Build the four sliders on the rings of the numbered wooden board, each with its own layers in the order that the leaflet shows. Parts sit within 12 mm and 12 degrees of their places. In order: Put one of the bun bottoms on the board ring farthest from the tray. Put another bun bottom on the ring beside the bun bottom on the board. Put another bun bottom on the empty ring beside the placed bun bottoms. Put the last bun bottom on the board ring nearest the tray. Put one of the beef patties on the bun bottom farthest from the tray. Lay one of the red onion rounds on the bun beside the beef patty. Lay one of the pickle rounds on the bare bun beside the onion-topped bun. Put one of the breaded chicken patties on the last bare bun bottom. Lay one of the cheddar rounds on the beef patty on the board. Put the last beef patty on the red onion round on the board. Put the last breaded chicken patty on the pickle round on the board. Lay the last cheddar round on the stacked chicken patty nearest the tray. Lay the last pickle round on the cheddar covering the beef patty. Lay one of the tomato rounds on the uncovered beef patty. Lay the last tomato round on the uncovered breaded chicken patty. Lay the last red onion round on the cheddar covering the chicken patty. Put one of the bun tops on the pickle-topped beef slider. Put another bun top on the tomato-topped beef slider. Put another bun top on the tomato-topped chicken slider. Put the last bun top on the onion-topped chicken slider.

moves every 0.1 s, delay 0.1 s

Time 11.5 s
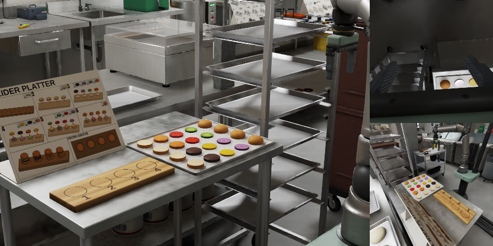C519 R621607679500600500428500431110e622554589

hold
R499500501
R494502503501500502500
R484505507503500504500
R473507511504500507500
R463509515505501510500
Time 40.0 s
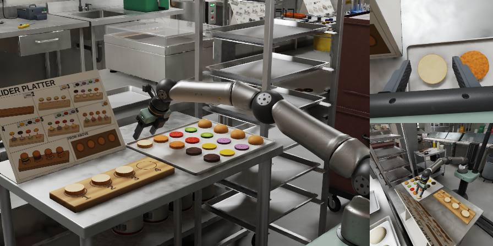C519 R462672716461583540572500569066e560622643

R500513500
R500506500
hold
hold
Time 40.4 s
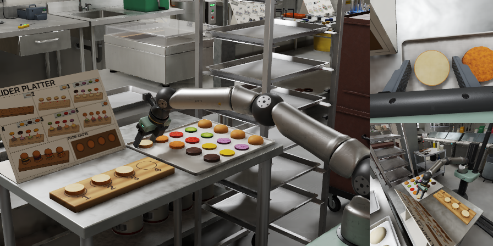C519 R461678716462583540572500569066e561624644

hold
R500501499500500500486
hold
R500500500
hold
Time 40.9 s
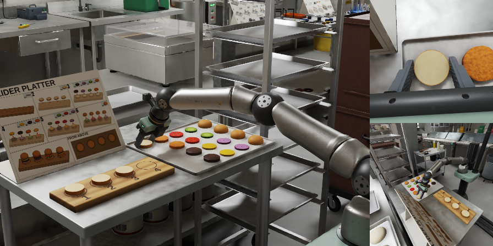C519 R462678716461583540572500569055e561623644

R500498500
R500486500
R500476500
R500482500
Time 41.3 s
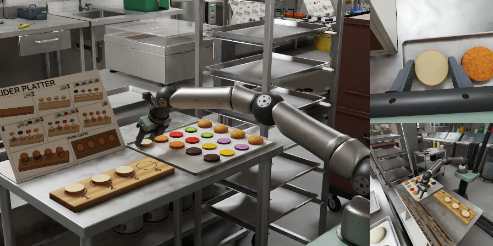C519 R462676716462583540573500569053e561623644

R500494500
hold
hold
R501499491
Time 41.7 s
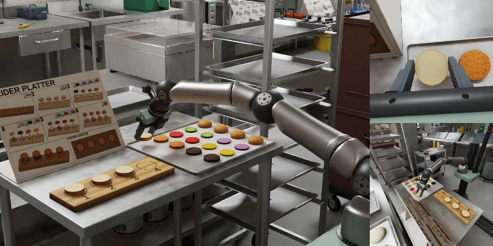C519 R461671715461583540572500569053e560621643

R501499479
R503498468500499500500
R504499461
R505498456
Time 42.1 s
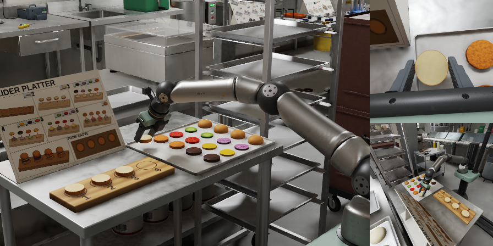C519 R462671707461583540572500569053e565613643

R505498453e510464484
R505498453
R505497452500499500500
R505498452
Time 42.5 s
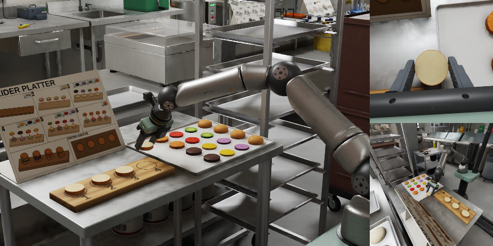C519 R464670687461583540572500569053e570597637

R504499453
R503503459
R503507467
R503510480
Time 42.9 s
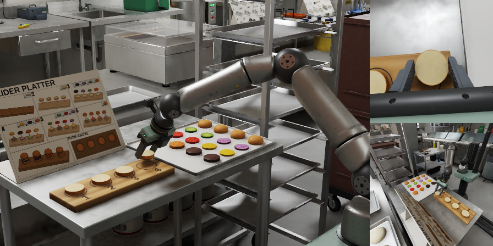C519 R466670667460582540571500570053e572587628

R501509491
R500507498
hold
hold
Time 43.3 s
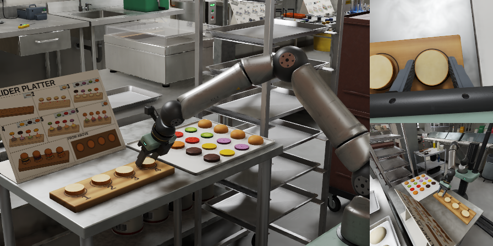C519 R467673661461583540571500570053e571585625

hold
R500500500500500500514
hold
hold
hold
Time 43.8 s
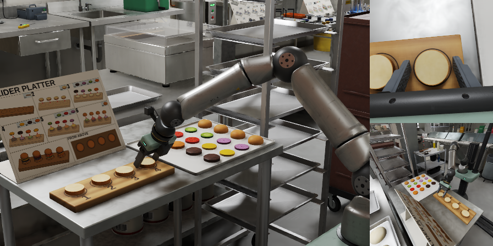C519 R467674661461583540571500570067e570585626

R501494501
R502484501
R510478504499499500500
R523478509499499499500
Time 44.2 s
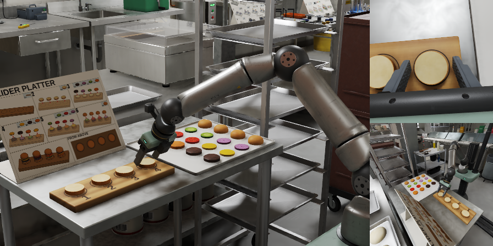C519 R467670662461583540571500570067e572584625

R536485515499498498500
R542496517498497498500
R546504519498496498500
R547506519498496498500
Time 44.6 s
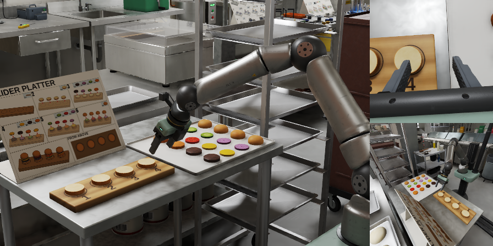C519 R481664667461584537569500572067e585578627

R547506519497496497500
R547507520497496497500
R545506519498497498500
R542506517499497498500
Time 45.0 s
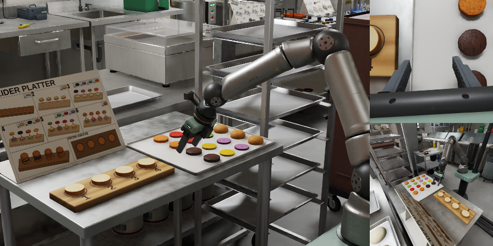C519 R502667676462587532564500576067e601574630

R535507514499498498500
R526508511499499499500
R516506506
R507503502
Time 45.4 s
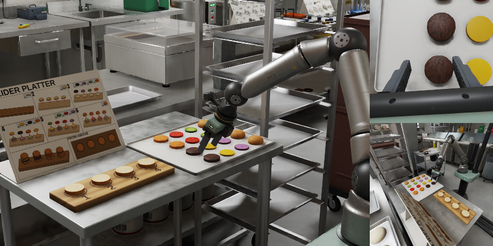C519 R518670682463588530562500578067e612574632

hold
hold
hold
R500511501
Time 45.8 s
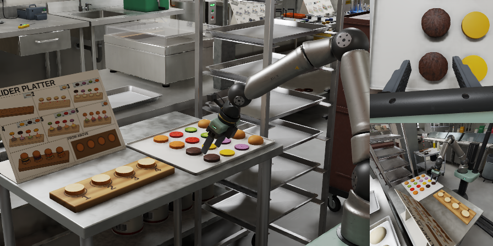C519 R520670683463588529562500578067e613574632

R500520501
R500520501
R500513500
R500507500
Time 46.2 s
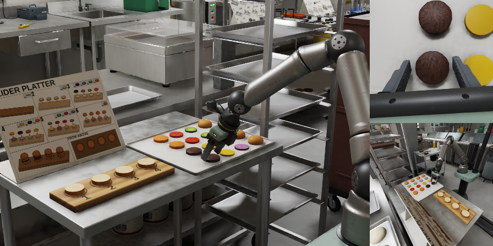C519 R520677683463588529562500578067e610576634

hold
hold
R500500500
R500500500500500500486
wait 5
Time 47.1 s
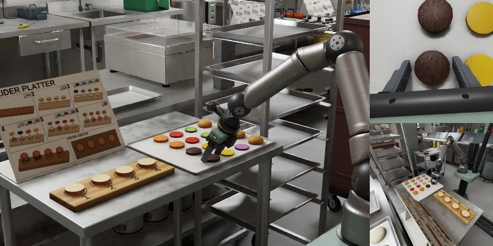C519 R519679683463588529562500578067e610576634

hold
hold
R500498500
R500486500
R500476500
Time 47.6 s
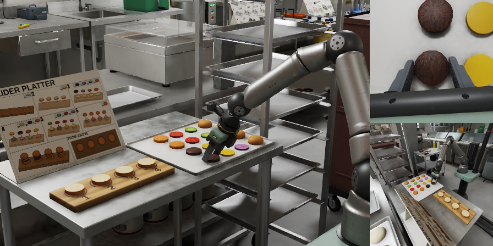C519 R519678683463588529562500578055e610576634

R501482500
hold
hold
hold
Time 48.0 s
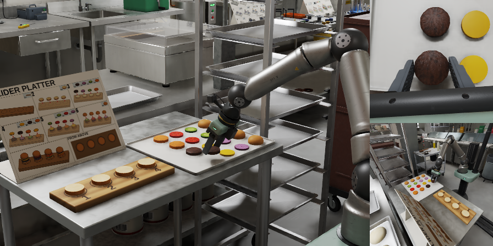C519 R520672683463588529562500578055e612574633

R493496493
R484492485500499500500
R475493476
R468496470
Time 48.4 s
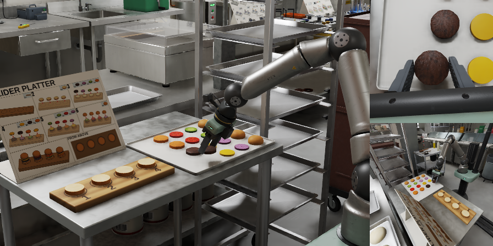C519 R515669679463588529561500579055e611574631

R462498466500499500500
R459498465500498500500
R458498464
R457498465500498500500
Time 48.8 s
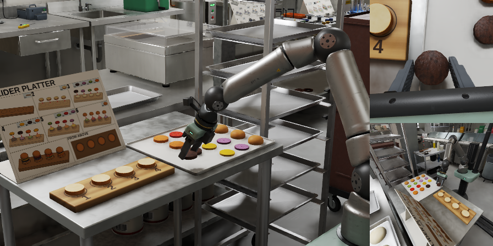C519 R498669664462588528560500580055e599573628

R456498465
R456499467500498500500
R456498467500498500500
R456498468500498500500
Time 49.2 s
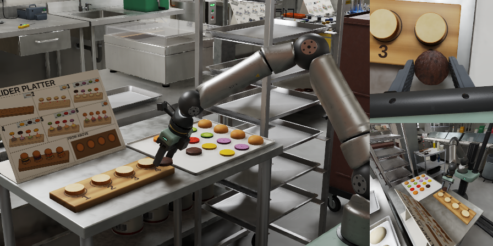C519 R478668648462588527558500582055e584577625

R454498469500498500500
R454499470500498500500
R454499471500498501500
R453498472
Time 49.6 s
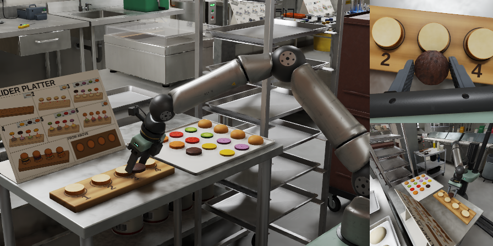C519 R458667635461589526555500583055e568584622

R452498473500498500500
R451498473
R451498474501499501500
R452499476501499501500
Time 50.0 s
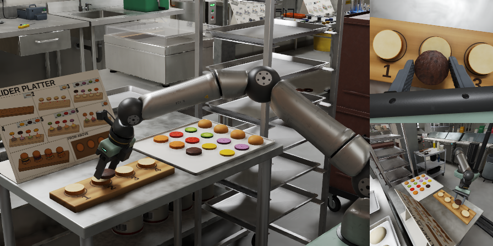C519 R437666623461589525553500585055e551597615

R457502480500499501500
R466507484500499501500
R479509490
R490510496
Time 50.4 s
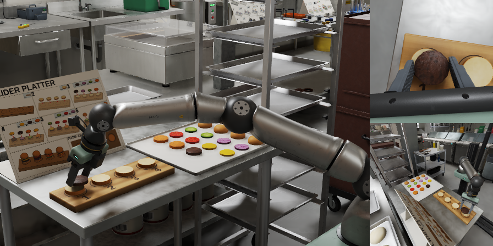C519 R420668614460589524552500585055e535614602

R497506500
hold
hold
hold
R500500500500500500511
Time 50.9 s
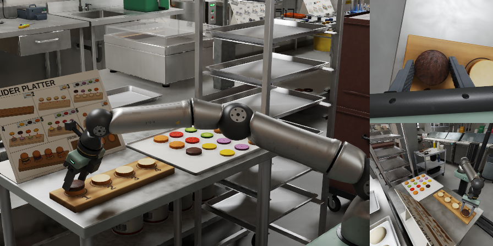C519 R418671614460588524552500585055e533618600

hold
R500498500
R502489501
R505479504
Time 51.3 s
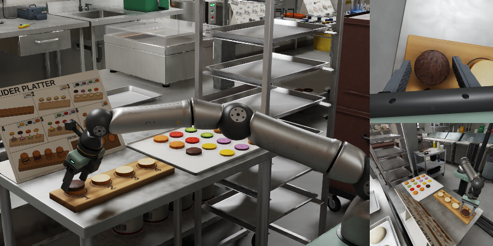C519 R418670614460588524552500585066e533618600

R516476512
R528479521500501499500
R538488529499502499500
R542499531499502499500
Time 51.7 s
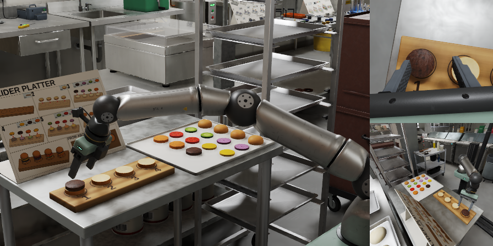C519 R425661619460588525553500585066e539608606

R545504533499502499500
R545504532499502498500
R545503533499502498500
R544503533499503498500
